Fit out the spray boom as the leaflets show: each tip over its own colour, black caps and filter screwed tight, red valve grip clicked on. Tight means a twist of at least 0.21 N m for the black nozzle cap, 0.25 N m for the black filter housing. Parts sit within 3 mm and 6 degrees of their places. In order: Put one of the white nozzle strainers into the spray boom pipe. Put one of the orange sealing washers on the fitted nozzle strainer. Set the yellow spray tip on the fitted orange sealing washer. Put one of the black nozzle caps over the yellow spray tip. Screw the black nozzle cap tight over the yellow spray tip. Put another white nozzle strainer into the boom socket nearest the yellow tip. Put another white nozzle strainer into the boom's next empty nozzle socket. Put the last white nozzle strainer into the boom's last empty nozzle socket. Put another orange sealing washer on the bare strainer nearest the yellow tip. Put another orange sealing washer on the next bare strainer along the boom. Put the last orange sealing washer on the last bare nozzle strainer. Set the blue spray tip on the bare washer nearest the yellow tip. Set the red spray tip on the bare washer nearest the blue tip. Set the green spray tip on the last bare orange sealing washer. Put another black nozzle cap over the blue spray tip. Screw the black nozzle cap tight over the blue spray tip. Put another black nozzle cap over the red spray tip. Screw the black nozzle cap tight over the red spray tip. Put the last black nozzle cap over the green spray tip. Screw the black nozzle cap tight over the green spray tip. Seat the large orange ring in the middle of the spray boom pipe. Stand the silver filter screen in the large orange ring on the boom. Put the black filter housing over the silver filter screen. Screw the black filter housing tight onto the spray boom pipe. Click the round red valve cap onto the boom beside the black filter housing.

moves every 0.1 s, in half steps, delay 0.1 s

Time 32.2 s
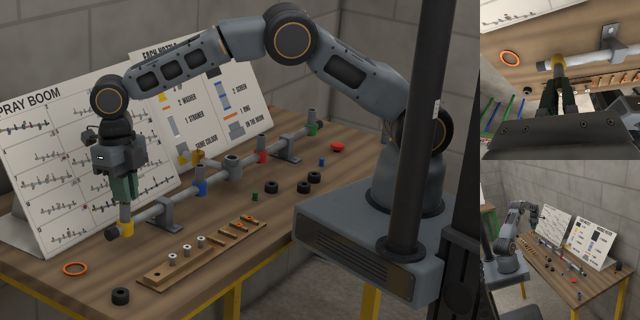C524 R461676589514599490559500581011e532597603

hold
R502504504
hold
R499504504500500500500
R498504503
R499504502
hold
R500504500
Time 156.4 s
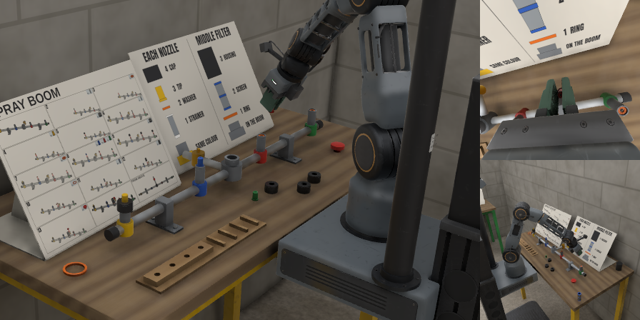C524 R532673717461586532564500577011e578582640

R477484393499494498500
R476484392499494498500
R479488399498494501500
R485502424498494501500
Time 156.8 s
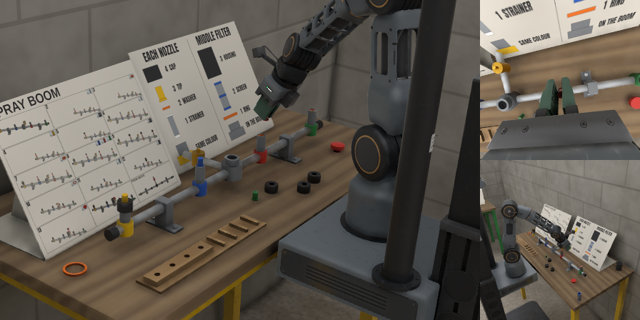C524 R527670694461587531561499580011e583578623

R488516449
R492516478
hold
hold
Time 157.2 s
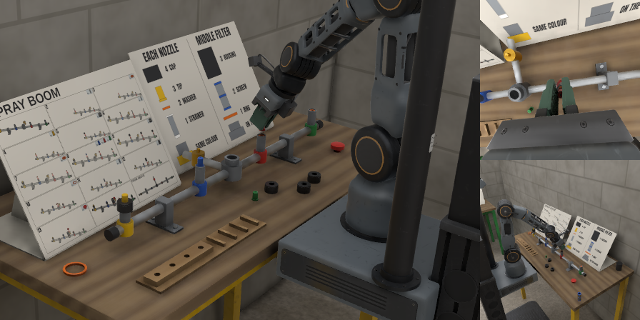C524 R525672685460586530559500581011e586577617

hold
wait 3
R502508499
R500516497
R502518499
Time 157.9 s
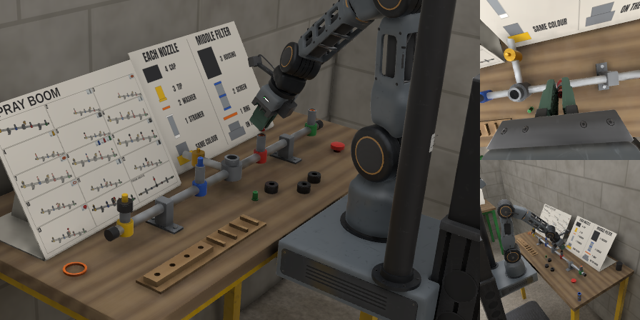C524 R526673685459587529559500581011e586577617

R502514499
hold
hold
R500504500499500498511
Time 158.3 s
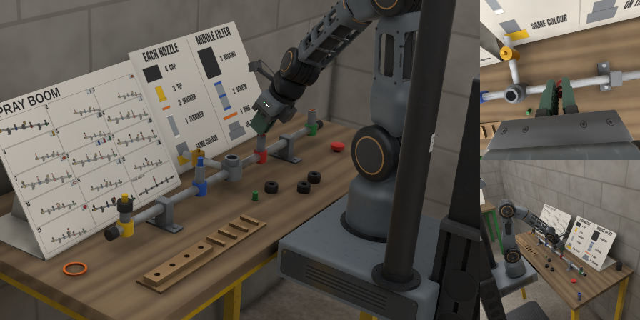C524 R526675685459586530559500581011e585577619

hold
hold
hold
hold
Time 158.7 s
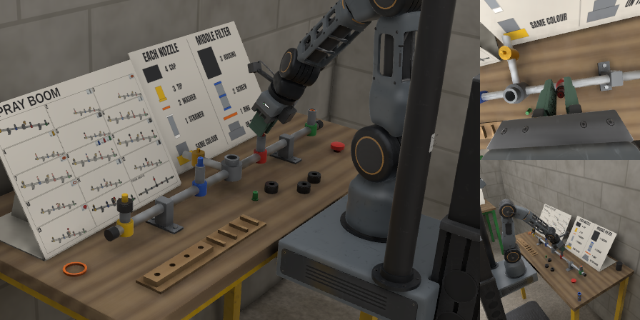C524 R526676685460587529559500581021e584577619

R500500500
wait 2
R500472500500500500508
R499452493499500498500
R499470462491500489500
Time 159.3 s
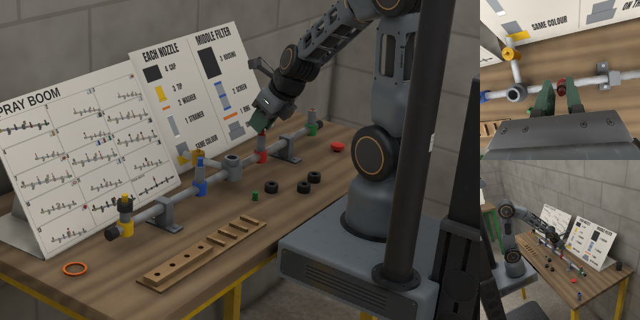C524 R526672685460587529559500581023e585577618

R497502432485500479500
R497528413481500472500
R497542405478500469500
R498550402476500466500
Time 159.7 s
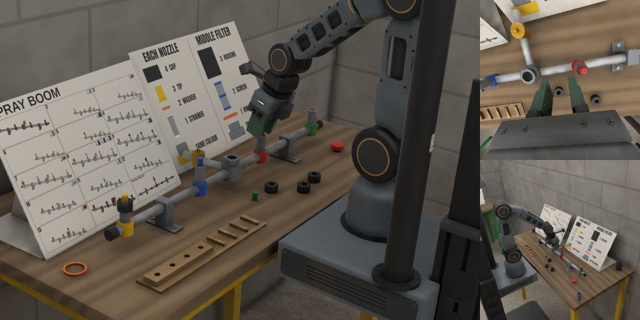C524 R525673669475595519559500581030e589577613

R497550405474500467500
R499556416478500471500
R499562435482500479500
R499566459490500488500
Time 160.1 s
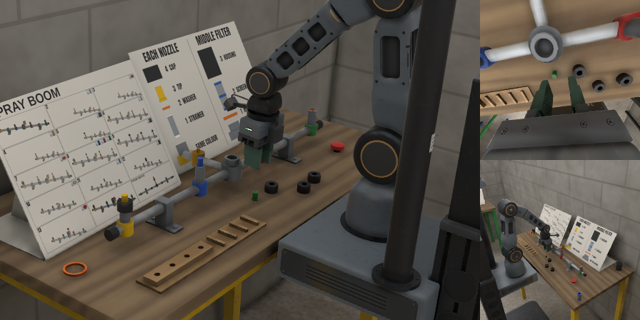C524 R525685651497600503559499581030e582577618

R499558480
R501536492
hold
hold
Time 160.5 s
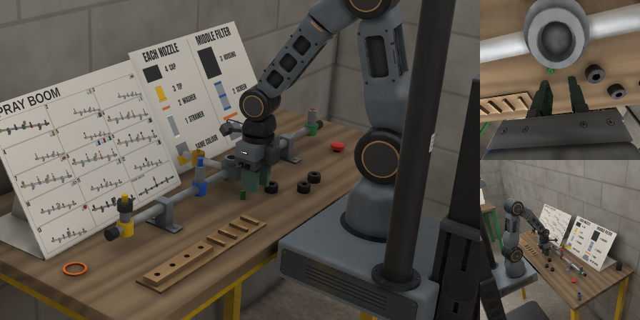C524 R524695646500600500559499581030e572579623

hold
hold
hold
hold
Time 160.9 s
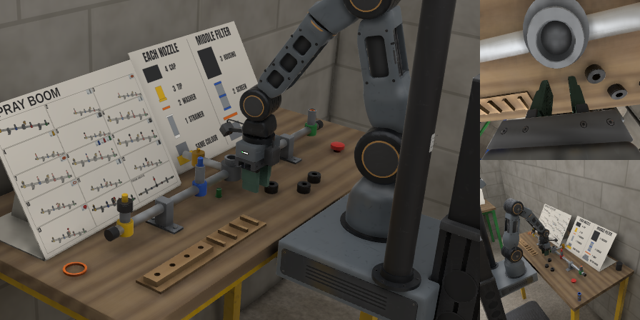C524 R524695646500600500559500581030e572579623

R487492488500498500530
R472482474
R467478468
R471482472
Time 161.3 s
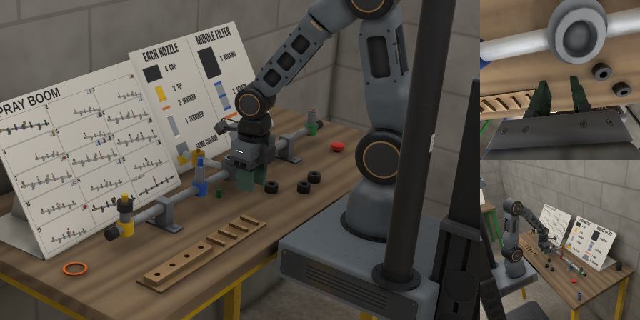C524 R521692643500600500558500581039e572579621

R486490483
R495496494
hold
hold
hold
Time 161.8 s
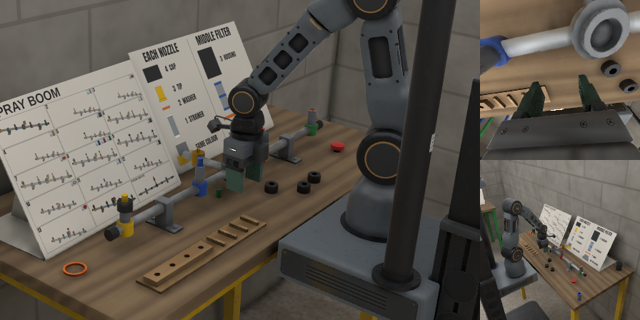C524 R518690640500600500558500581060e572579620

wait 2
R498474501
R497448503500502500500
R490436506499506498500
R481436508500514494500
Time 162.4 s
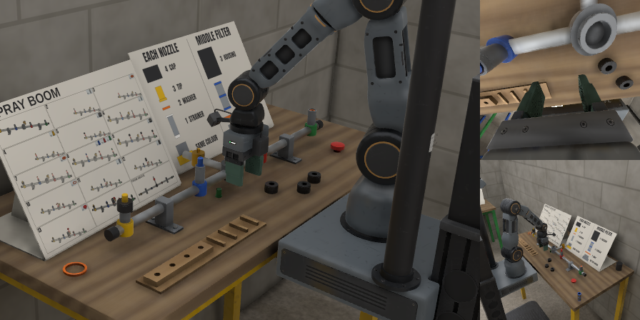C524 R517685640500600500559500581060e576578619

R482456510502532487500
R488478508504550483500
R488490508504558480500
R488490508503562479500
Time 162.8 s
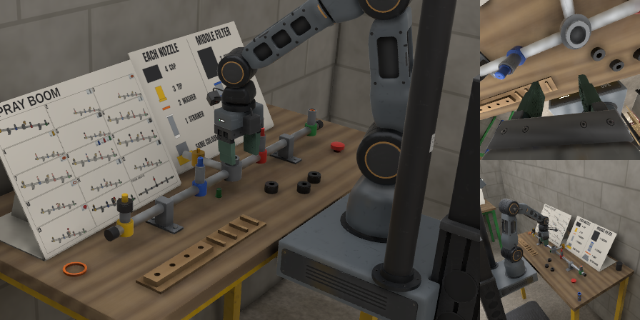C524 R514675642508600500575494566060e576578619

R487492509503562479500
R487494509504562480500
R485494507504560480500
R485494505503560479500
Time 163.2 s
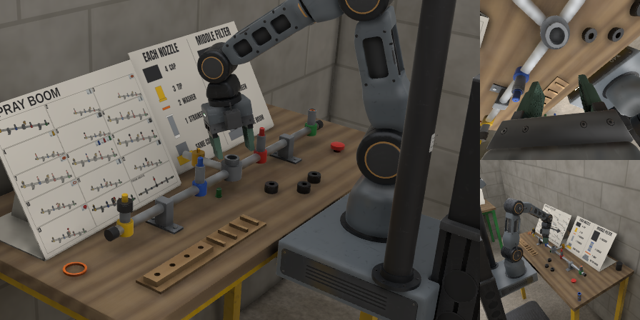C524 R511673643522597496595479525060e568580622

R485498505503560479500
R488500505504560480500
R488500505504560480500
R488502505503560479500
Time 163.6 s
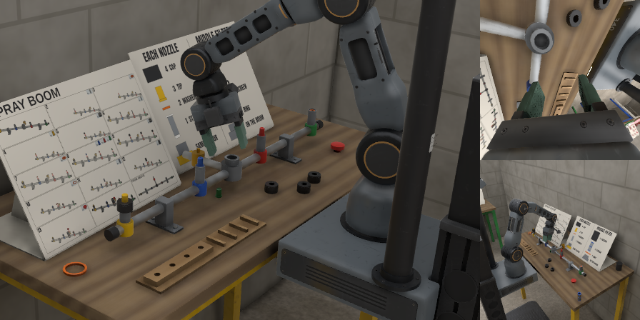C524 R508672644533593485592465481060e560583625

R480518507503548485500
R477534510502534490500
R482546507500518494500
R493548504
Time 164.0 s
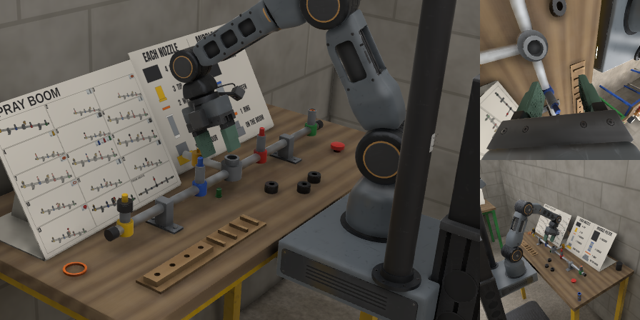C524 R504676646536589474574455450060e552587630

R498532501
hold
hold
hold
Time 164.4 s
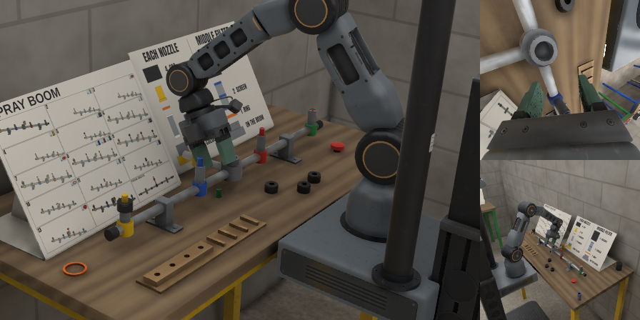C524 R503683647537589473572454448060e548590632

hold
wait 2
R500520497
R502540496
R502550496
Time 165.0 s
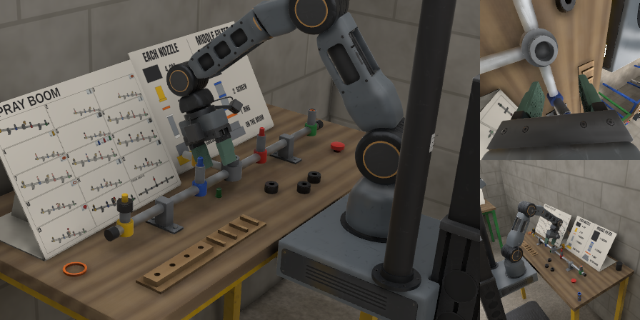C524 R503684646536589473572455448060e548590632

R503546497
R505544496
R506540495500500497500
R512524492499500496500
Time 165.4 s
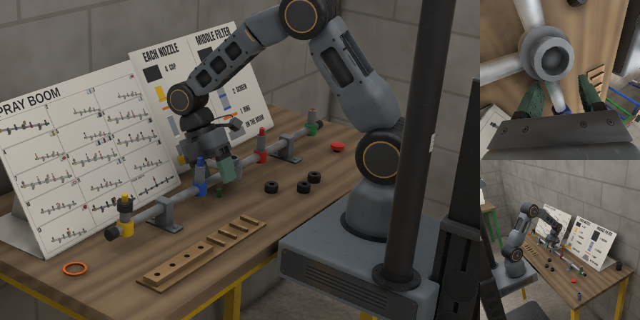C524 R504694646537589473572454448060e544594634

R513508491496500495500
R513498491493500492500
R512496492492500488500
R509496492491500487500
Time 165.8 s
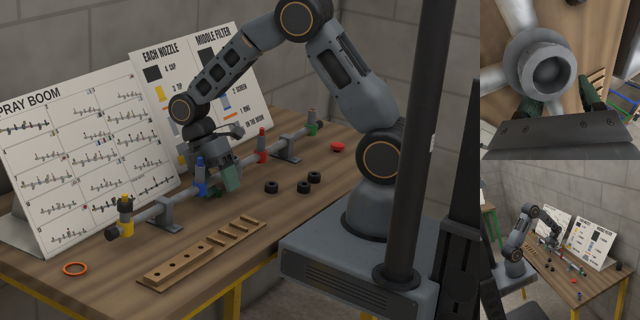C524 R507697644541586471570450449060e542595635

R509494492488500486500
R509494495488500486500
R507496496491500487500
R505498496495500491500
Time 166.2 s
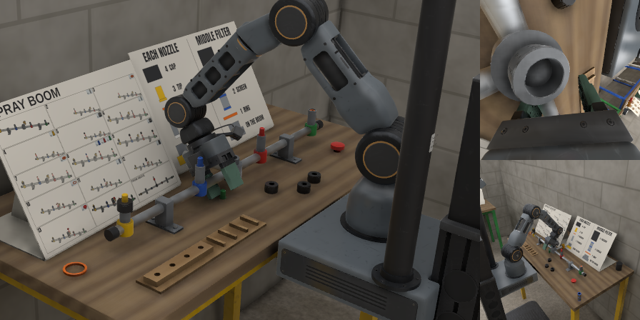C524 R509696642549579464565439454060e539597636

hold
R497500503502500506500
R491502508508500512500
R482500513513500518500
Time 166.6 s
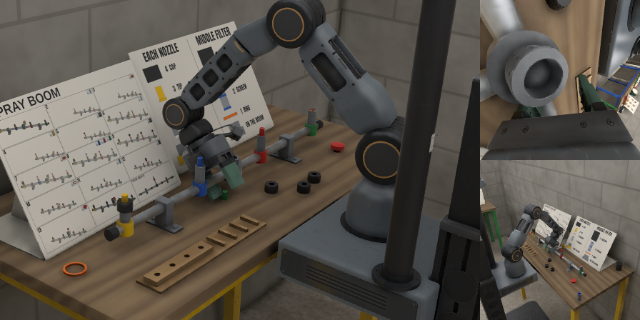C524 R509696642551578463563437455060e539598636

R476494515515500521500
R479484515514500520500
R483474514512500514500
R489458509505500506500
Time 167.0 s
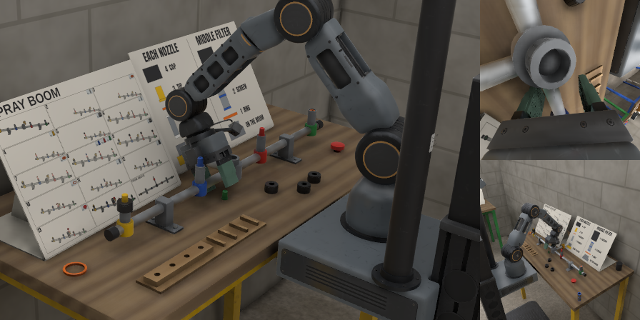C524 R505694645539587471571451449060e543594634

R494444502
R498444501
R500454500
R500474500
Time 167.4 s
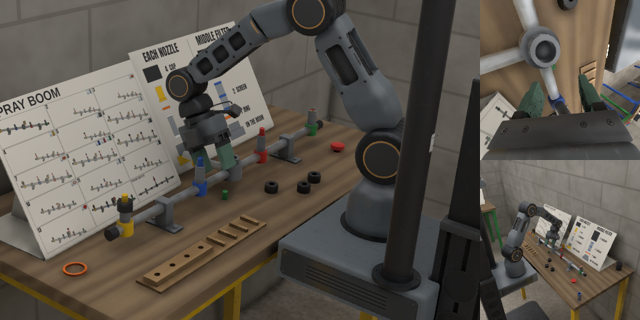C524 R503684646537589473572455448060e548590632

R500490500500500500500
hold
hold
R504502499502484506465
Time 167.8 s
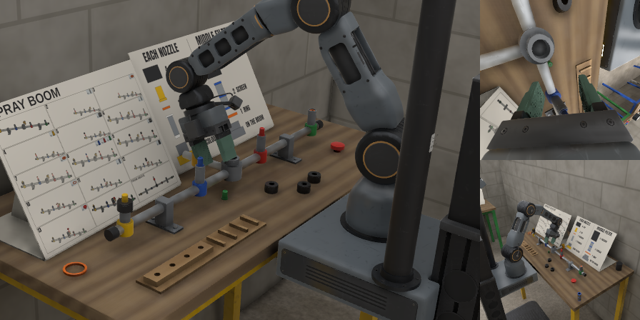C524 R503680646537589473572455448060e549589631

R510502499505468512500
R514502498509454516500
R517504498510444521500
R517502498510438523500
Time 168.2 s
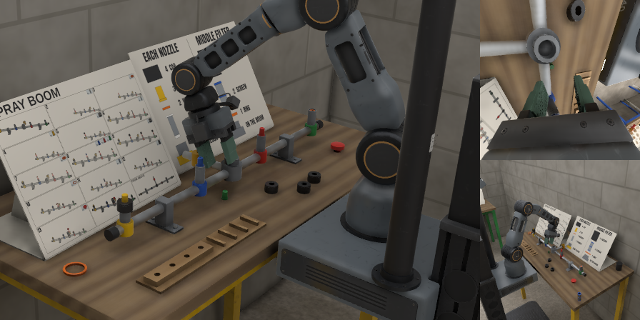C524 R506681646533593487587464467042e553587629

R517502498510438523500
R516502497511438522500
R516502497511438522500
R515502495511440522500
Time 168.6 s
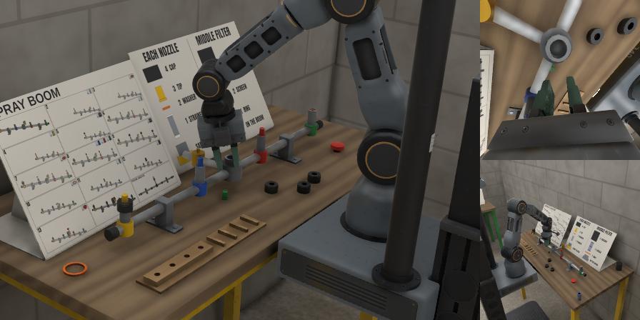C524 R509682645518598507598481510025e563582623

R513502497510440523500
R515502495510438523500
R513502494511440522500
R511504491510444521500
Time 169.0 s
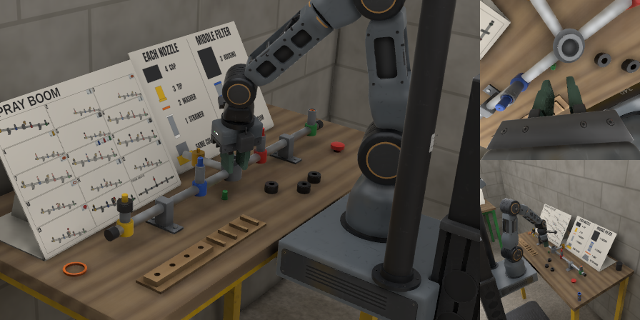C524 R512682644494598518585495552025e575578618

R508510491508450519500
R499530493505470512500
R490548498
R486554502
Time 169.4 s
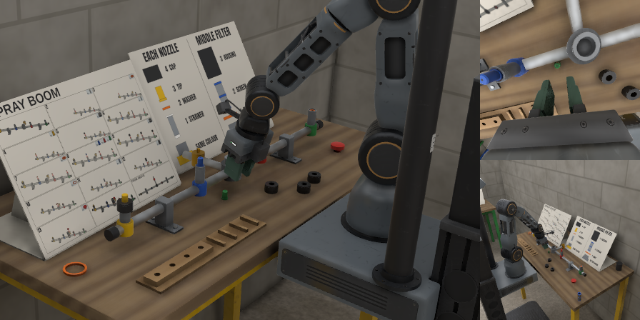C524 R513687643478596519567500575025e581577617

R490544506
R495524504
R498508501
hold
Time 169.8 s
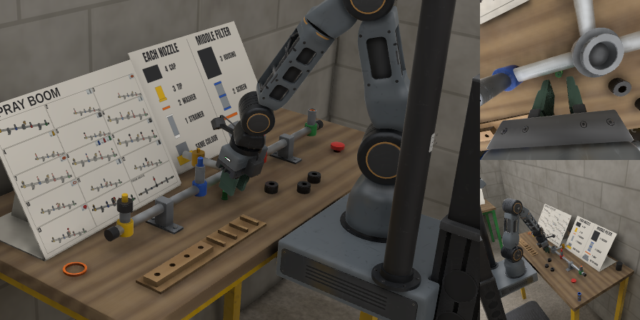C524 R511695644478596519567500574025e571579620

hold
hold
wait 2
R495512504
R494522508
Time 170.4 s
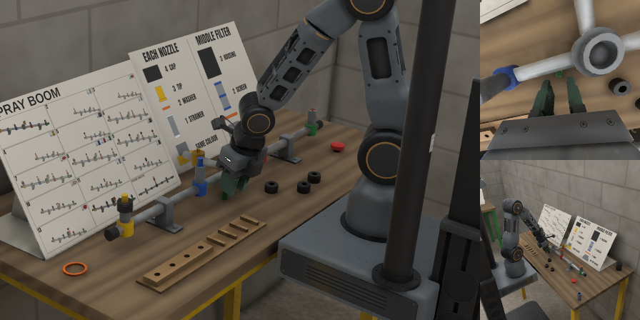C524 R511695644478596519567500574025e570579620

R492526509
R495524507
R497516503
hold
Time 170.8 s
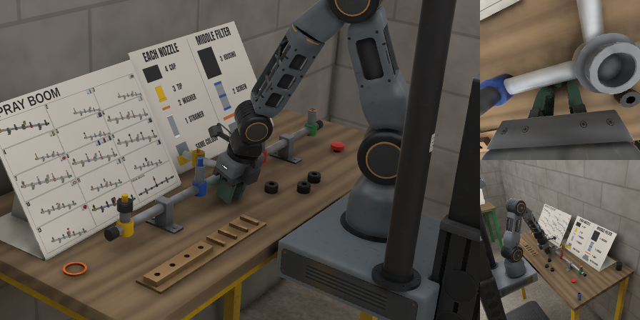C524 R510700645478596519567500574025e564581622

hold
hold
hold
R500500500500500500484
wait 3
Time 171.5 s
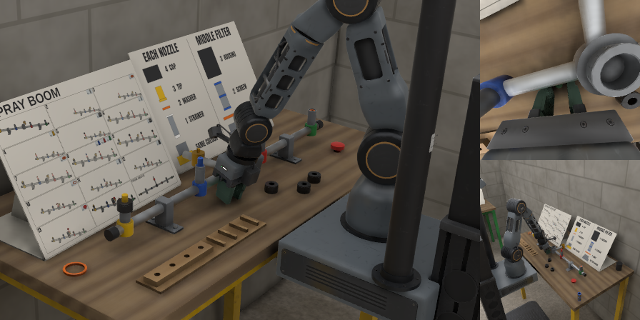C524 R509700645478596519567500574025e563581622

hold
hold
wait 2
R501500502500500500497
hold
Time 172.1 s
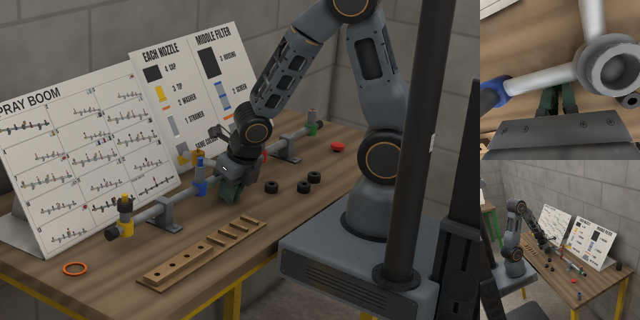C524 R509700645478596519567500574011e563581622

R500500500
hold
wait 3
R503480497
R508458493
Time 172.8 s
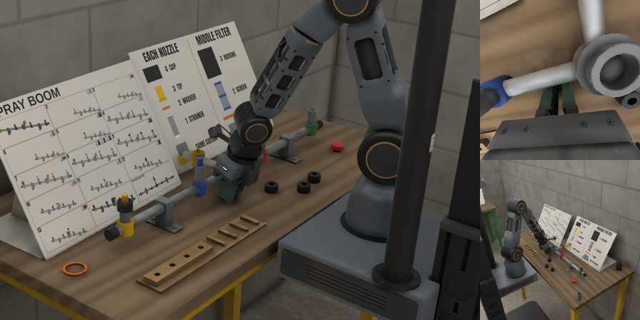C524 R510700645478596519567500574011e563581622

R512448490
R515450490
R522450492
R531450500
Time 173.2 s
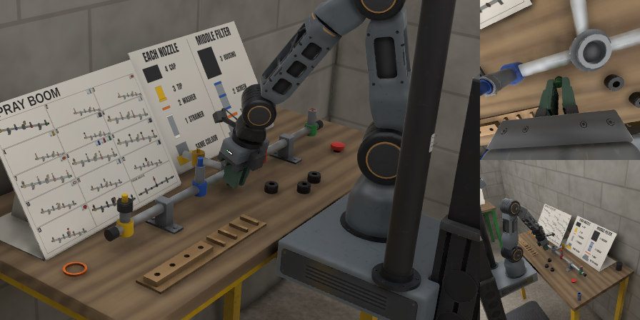C524 R512689643478596519567500574011e575578618

R540454534500498500500
R547460570
R552464588499498498500
R550464592499496498500
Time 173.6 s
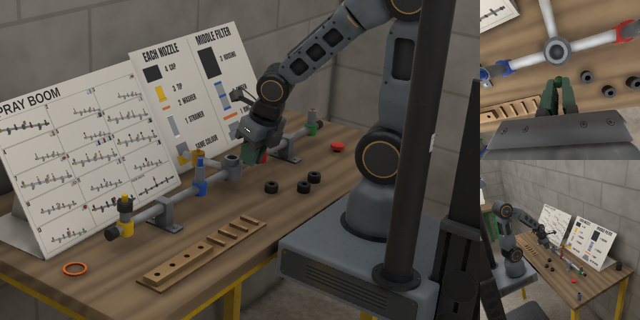C524 R522679653477596519566501575011e589577614

R550464595
R551466596502498499500
R552472595502498499500
R552476598502496499500
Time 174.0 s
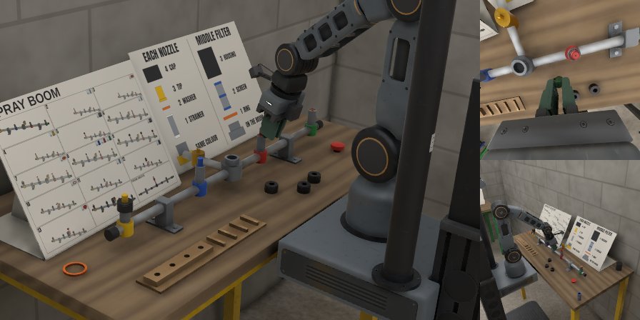C524 R533672672477596518564501577011e591577611

R552482600
R553488599502498499500
R555492601502498499500
R555498601502498499500
